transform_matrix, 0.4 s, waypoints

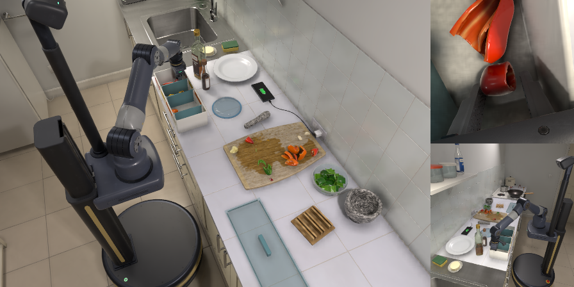R 422 513 24, 1 0 -100, -2 100 0, 43. Base. Camera 118 -925 1226, 21 60 -77, 93 -37 -4
matrix: -1.000 -0.016 0.006 0.422 -0.016 1.000 0.003 0.513 -0.006 0.003 -1.000 0.024; gripper: 0.043
base: 0.000 0.000 0.000

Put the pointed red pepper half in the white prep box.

matrix: -1.000 -0.016 0.007 0.422 -0.016 1.000 0.004 0.513 -0.007 0.004 -1.000 0.045
